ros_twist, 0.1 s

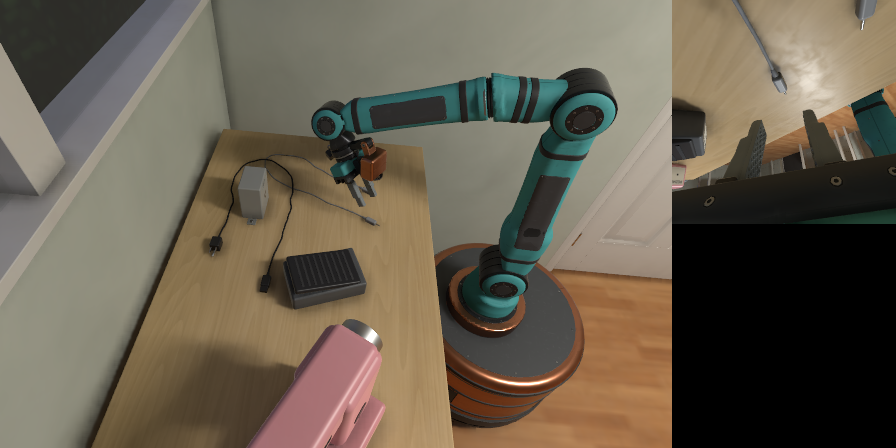R 523 -21 85, -48 37 -79, -61 -79 0, 40. Base. Camera 624 782 879, -2 -66 -75, -100 -4 6

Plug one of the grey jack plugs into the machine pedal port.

twist: {linear: {x: 0.000, y: 0.000, z: 0.000}, angular: {x: 0.00, y: 0.00, z: 0.00}}
gripper: {position: 0.040}
cmd_vel: {linear: {x: 0.000, y: 0.000}, angular: {z: 0.00}}
